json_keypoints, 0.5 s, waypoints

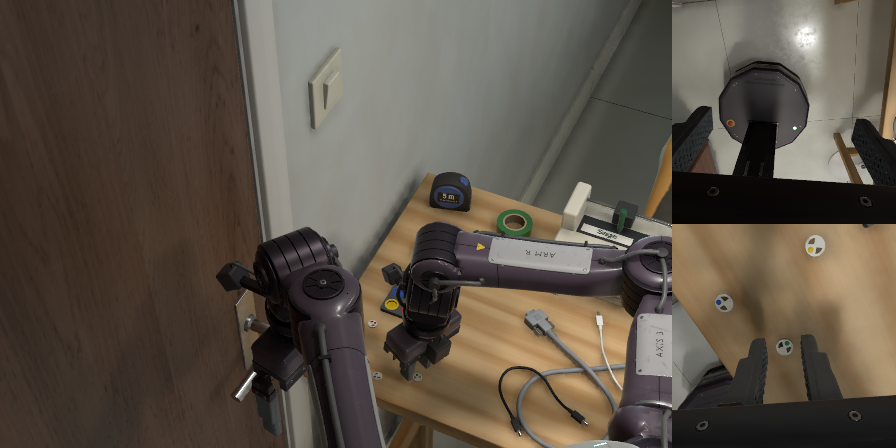R 497 -397 30, 13 -3 -99, -24 -97 0, 26. L 437 -81 386, 0 0 -100, 0 -100 0, 110. Camera -73 463 1439, 44 -53 -73, -79 -61 -4
{"right": {"points": [481.3, -393.5, 148.5, 502.8, -375.0, 29.6, 491.7, -419.6, 29.6]}, "left": {"points": [436.8, -81.0, 506.3, 436.5, -145.7, 386.2, 436.6, -15.7, 386.5]}}

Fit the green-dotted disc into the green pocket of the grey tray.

{"right": {"points": [481.3, -393.4, 132.3, 502.8, -375.0, 13.5, 491.6, -419.6, 13.4]}, "left": {"points": [436.5, -81.5, 506.4, 436.1, -146.3, 386.2, 436.2, -16.3, 386.5]}}
